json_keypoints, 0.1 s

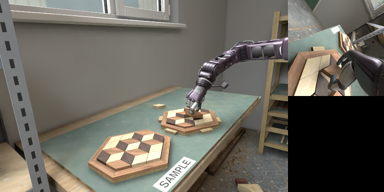R 464 -107 63, 21 -7 -98, 33 94 1, 21, tips 13 16 91, 14 61 92, 5 38 52, -8 37 47, -18 35 43. Base. Camera 378 679 359, 36 -90 -26, -93 -36 -5
{"arm": {"points": [439.7, -98.7, 180.5, 457.7, -125.9, 63.3, 471.2, -87.6, 63.5], "thumb": [13.2, 16.2, 90.9], "index": [13.7, 61.1, 91.7], "middle": [5.5, 37.7, 52.3], "ring": [-8.4, 36.6, 46.9], "little": [-18.5, 35.2, 42.8]}, "base": [0.0, 0.0, 0.000]}

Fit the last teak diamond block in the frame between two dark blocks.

{"arm": {"points": [439.5, -98.4, 175.3, 460.7, -119.2, 58.3, 469.2, -94.9, 58.4], "thumb": [13.1, 23.9, 88.2], "index": [14.7, 53.1, 88.7], "middle": [5.5, 37.7, 52.2], "ring": [-8.4, 36.7, 46.6], "little": [-17.9, 34.4, 43.3]}}
